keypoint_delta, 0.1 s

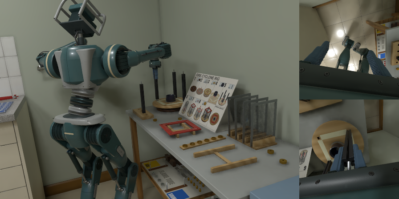R 23 269 1839, 0 100 0, -35 0 94, 20. L -478 180 1844, 0 100 0, 99 0 -13, 91. Base. Camera 1251, -2 23 97, 100 8 0

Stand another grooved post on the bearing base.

R500506499492500519506500481 L500500500 B500500500
